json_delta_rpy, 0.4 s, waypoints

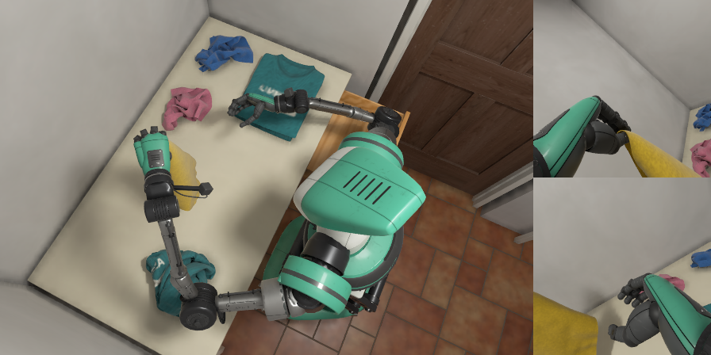R 502 -195 1036, 37 89 -26, 93 -37 6, 45, tips 15 17 125, 21 77 126, 4 77 125, -13 77 121, -28 79 110. L 564 74 1304, 53 -46 -71, -38 62 -69, 0, tips 16 -41 125, 22 -52 126, 6 -48 126, -13 -47 121, -28 -49 109. Base. Camera 136 351 2187, 15 -32 -93, -89 -45 2

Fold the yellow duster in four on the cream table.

{"right": {"position": {"x": -6.4, "y": 16.5, "z": -16.0}, "rotation": {"roll": 6.6, "pitch": 1.8, "yaw": -6.9}, "thumb": {"thumb_x": 0.1, "thumb_y": -0.2, "thumb_z": 0.0}, "little": {"little_x": -0.1, "little_y": 0.1, "little_z": 0.0}}, "left": {"position": {"x": -6.8, "y": -2.0, "z": 14.6}, "rotation": {"roll": 0.5, "pitch": -2.6, "yaw": -8.5}, "thumb": {"thumb_x": 4.5, "thumb_y": -37.3, "thumb_z": -21.2}, "index": {"index_x": -3.0, "index_y": 24.6, "index_z": -12.4}, "middle": {"middle_x": -1.4, "middle_y": 11.2, "middle_z": -6.4}, "ring": {"ring_x": 0.1, "ring_y": -0.3, "ring_z": 0.4}, "little": {"little_x": 0.5, "little_y": 0.0, "little_z": -0.1}}}
